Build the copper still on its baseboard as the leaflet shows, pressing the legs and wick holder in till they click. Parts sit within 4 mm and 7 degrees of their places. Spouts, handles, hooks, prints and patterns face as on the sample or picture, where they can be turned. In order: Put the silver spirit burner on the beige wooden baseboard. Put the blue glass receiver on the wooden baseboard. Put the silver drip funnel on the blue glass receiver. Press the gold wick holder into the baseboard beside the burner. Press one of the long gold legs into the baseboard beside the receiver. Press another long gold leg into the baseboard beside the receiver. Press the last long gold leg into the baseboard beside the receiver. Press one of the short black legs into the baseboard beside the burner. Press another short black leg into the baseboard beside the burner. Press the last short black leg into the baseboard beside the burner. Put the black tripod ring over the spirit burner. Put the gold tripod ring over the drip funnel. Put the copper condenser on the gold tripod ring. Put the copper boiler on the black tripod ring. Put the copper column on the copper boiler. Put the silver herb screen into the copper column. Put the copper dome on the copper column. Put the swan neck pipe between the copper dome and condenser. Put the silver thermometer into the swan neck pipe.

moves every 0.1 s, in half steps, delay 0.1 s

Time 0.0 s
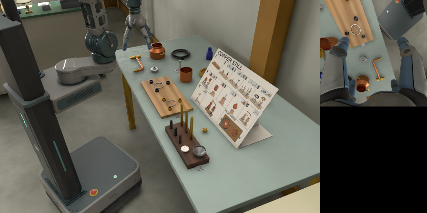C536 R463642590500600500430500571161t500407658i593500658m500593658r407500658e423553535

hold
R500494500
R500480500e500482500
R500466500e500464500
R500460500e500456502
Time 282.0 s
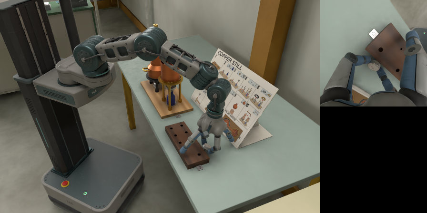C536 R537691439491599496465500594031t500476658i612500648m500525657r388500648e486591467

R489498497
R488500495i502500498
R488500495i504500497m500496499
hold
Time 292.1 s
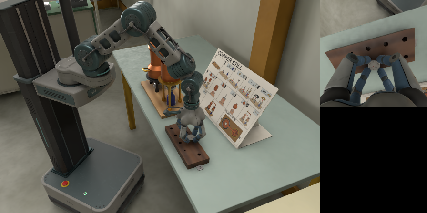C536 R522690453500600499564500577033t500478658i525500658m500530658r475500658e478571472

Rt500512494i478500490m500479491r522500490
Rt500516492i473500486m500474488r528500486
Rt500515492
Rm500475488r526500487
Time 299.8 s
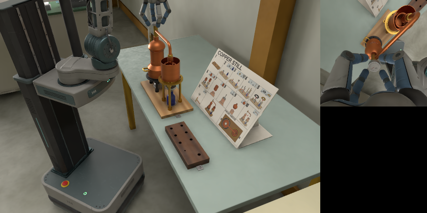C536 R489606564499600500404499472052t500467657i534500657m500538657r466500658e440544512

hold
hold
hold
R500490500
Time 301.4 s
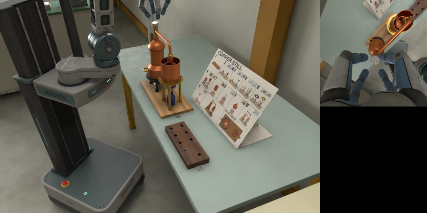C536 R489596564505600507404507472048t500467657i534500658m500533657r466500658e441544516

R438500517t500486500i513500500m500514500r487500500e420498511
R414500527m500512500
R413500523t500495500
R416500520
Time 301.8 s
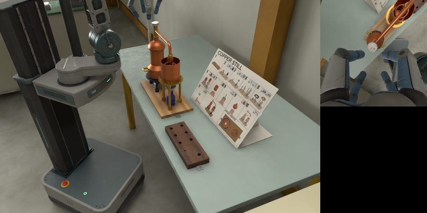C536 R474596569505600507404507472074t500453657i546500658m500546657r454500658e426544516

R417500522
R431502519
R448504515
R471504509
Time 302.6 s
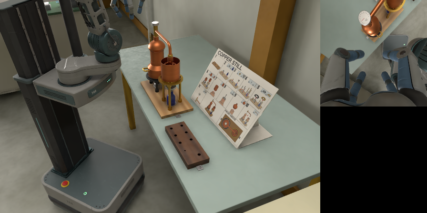C536 R458596573505600507404507472075t500453657i547500658m500547657r453500658e424545511

hold
hold
hold
hold
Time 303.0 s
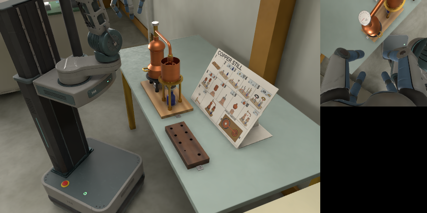C536 R458596573505600507404507472075t500453657i547500658m500547657r453500658e424545511

hold
hold
hold
hold
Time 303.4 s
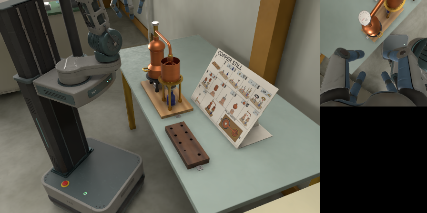C536 R458596573505600507404507472075t500453657i547500658m500547657r453500658e424545511

done
